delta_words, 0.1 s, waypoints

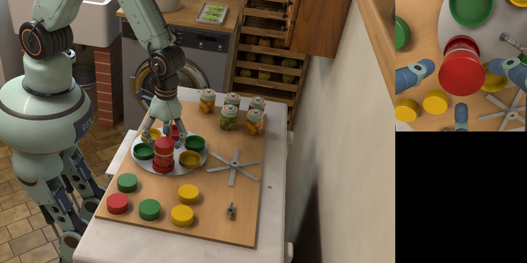R -37 758 1001, 1 100 0, 87 0 49, 69, tips 0 -42 146, 37 22 147, -37 22 146. Base. Camera 885, 5 59 81, 100 -8 0

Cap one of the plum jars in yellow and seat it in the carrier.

R right 31 up 22 near 30 cw 1 open 1t500500500i500499500m500500500 B500500500
